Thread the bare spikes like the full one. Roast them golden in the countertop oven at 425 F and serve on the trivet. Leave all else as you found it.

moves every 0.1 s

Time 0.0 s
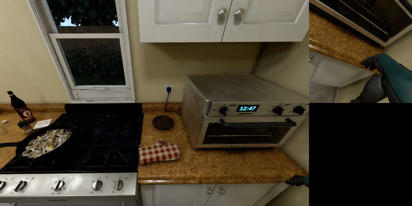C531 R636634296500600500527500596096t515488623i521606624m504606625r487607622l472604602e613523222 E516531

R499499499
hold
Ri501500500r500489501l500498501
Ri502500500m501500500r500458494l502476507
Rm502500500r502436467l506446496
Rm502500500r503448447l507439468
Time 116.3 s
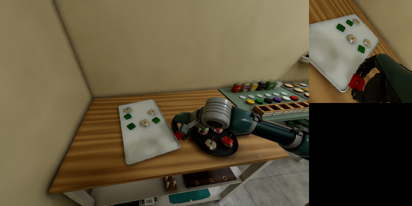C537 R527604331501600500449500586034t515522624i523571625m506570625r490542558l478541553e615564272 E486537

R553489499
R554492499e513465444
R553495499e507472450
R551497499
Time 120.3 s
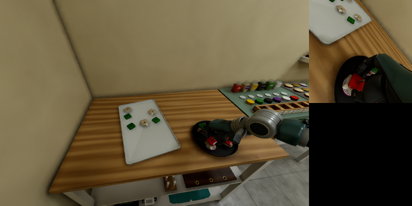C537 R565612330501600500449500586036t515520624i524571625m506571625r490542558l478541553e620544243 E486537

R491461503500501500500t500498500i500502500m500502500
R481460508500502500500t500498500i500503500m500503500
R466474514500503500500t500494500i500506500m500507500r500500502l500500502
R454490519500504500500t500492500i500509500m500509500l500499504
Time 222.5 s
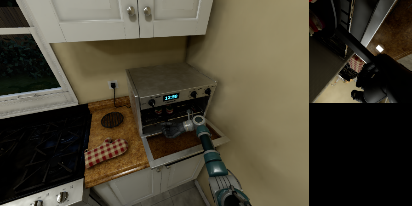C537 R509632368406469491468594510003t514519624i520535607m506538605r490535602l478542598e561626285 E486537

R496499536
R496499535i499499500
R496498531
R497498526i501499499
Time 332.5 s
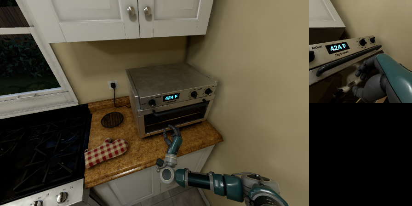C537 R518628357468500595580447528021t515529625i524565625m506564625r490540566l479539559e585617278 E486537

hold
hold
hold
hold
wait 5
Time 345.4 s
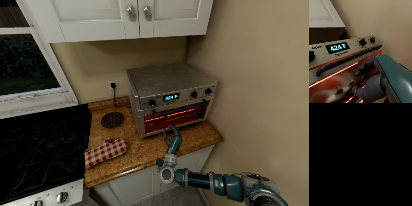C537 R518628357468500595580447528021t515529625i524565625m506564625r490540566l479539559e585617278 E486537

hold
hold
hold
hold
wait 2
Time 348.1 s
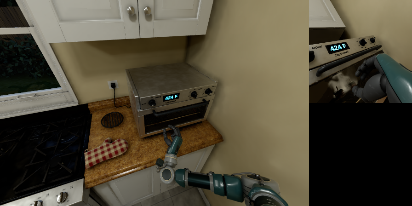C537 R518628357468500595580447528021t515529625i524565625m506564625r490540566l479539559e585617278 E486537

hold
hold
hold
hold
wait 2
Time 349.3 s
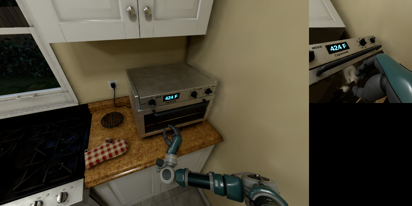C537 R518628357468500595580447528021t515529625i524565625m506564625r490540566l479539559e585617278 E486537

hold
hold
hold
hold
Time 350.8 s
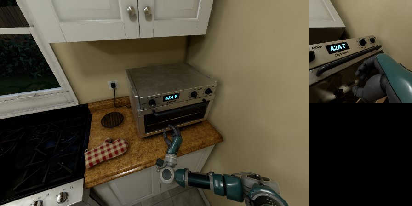C537 R518628357468500595580447528021t515529625i524565625m506564625r490540566l479539559e585617278 E486537

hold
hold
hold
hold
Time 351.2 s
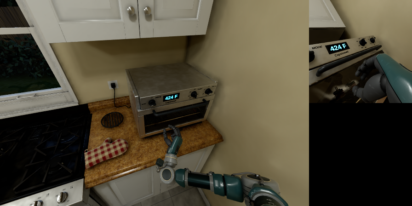C537 R518628357468500595580447528021t515529625i524565625m506564625r490540566l479539559e585617278 E486537

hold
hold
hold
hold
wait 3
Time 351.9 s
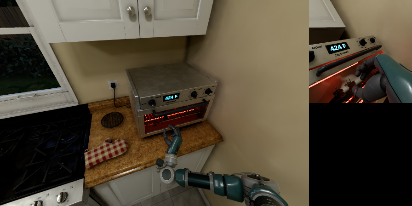C537 R518628357468500595580447528021t515529625i524565625m506564625r490540566l479539559e585617278 E486537

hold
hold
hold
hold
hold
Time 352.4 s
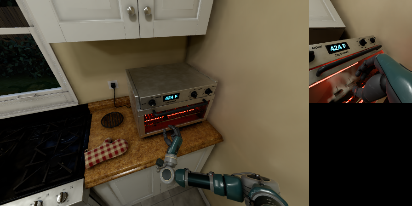C537 R518628357468500595580447528021t515529625i524565625m506564625r490540566l479539559e585617278 E486537

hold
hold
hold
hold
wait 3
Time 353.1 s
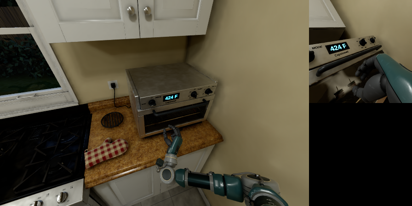C537 R518628357468500595580447528021t515529625i524565625m506564625r490540566l479539559e585617278 E486537

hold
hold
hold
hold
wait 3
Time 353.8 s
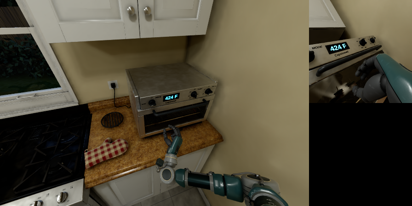C537 R518628357468500595580447528021t515529625i524565625m506564625r490540566l479539559e585617278 E486537

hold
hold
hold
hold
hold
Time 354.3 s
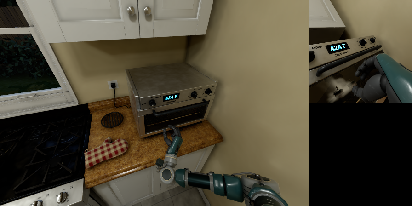C537 R518628357468500595580447528021t515529625i524565625m506564625r490540566l479539559e585617278 E486537

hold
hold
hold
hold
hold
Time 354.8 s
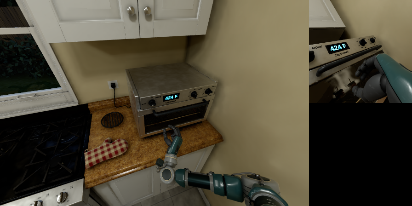C537 R518628357468500595580447528021t515529625i524565625m506564625r490540566l479539559e585617278 E486537

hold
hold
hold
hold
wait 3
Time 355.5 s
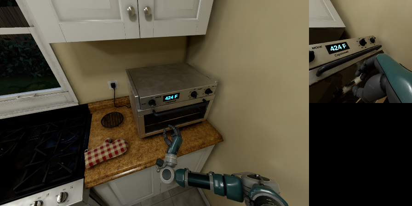C537 R518628357468500595580447528021t515529625i524565625m506564625r490540566l479539559e585617278 E486537

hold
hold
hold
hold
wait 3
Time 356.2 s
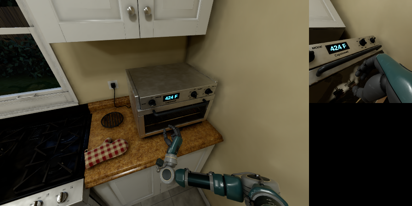C537 R518628357468500595580447528021t515529625i524565625m506564625r490540566l479539559e585617278 E486537

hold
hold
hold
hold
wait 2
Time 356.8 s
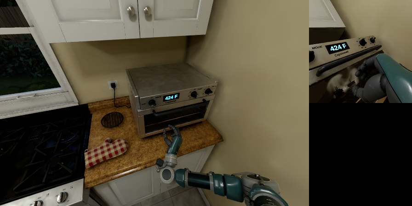C537 R518628357468500595580447528021t515529625i524565625m506564625r490540566l479539559e585617278 E486537

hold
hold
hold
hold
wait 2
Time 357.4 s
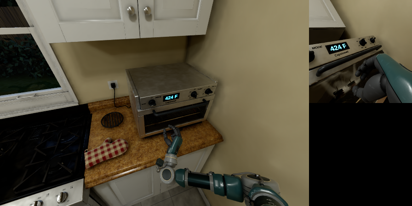C537 R518628357468500595580447528021t515529625i524565625m506564625r490540566l479539559e585617278 E486537

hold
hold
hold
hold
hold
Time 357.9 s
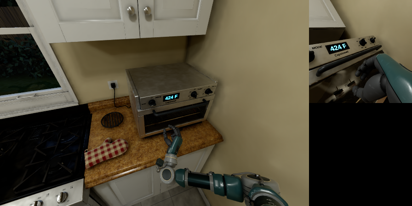C537 R518628357468500595580447528021t515529625i524565625m506564625r490540566l479539559e585617278 E486537

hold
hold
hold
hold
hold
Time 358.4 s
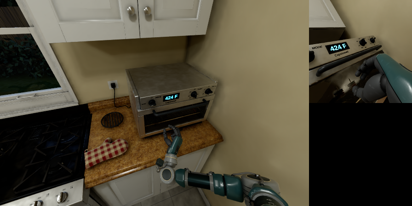C537 R518628357468500595580447528021t515529625i524565625m506564625r490540566l479539559e585617278 E486537

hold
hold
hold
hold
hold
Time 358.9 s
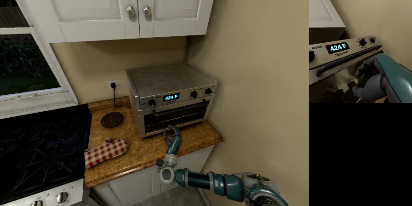C537 R518628357468500595580447528021t515529625i524565625m506564625r490540566l479539559e585617278 E486537

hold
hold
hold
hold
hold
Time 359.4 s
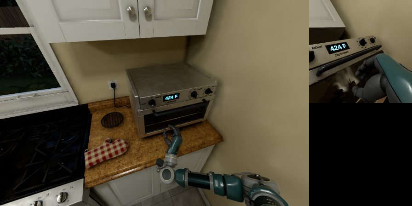C537 R518628357468500595580447528021t515529625i524565625m506564625r490540566l479539559e585617278 E486537

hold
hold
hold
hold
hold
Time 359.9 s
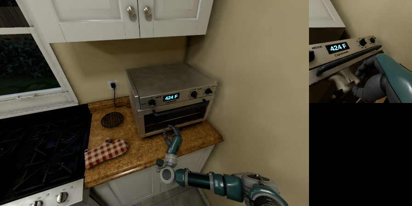C537 R518628357468500595580447528021t515529625i524565625m506564625r490540566l479539559e585617278 E486537

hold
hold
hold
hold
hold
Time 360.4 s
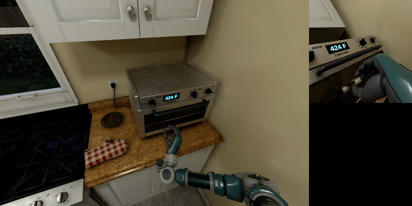C537 R518628357468500595580447528021t515529625i524565625m506564625r490540566l479539559e585617278 E486537

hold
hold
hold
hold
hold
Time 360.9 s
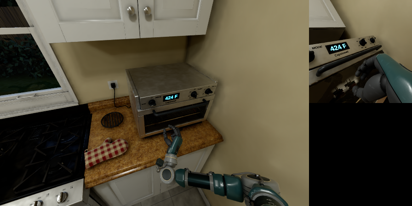C537 R518628357468500595580447528021t515529625i524565625m506564625r490540566l479539559e585617278 E486537

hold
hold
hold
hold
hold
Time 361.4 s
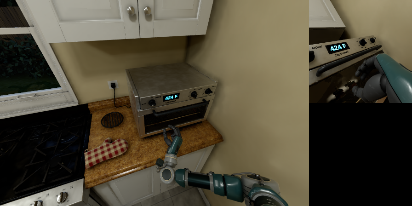C537 R518628357468500595580447528021t515529625i524565625m506564625r490540566l479539559e585617278 E486537

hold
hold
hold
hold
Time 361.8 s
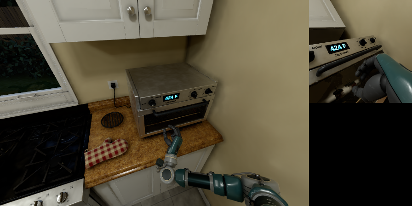C537 R518628357468500595580447528021t515529625i524565625m506564625r490540566l479539559e585617278 E486537

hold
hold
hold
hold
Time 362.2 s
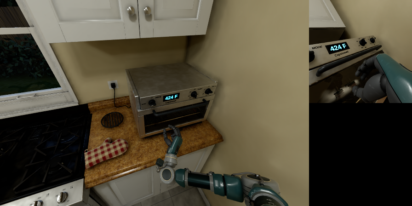C537 R518628357468500595580447528021t515529625i524565625m506564625r490540566l479539559e585617278 E486537

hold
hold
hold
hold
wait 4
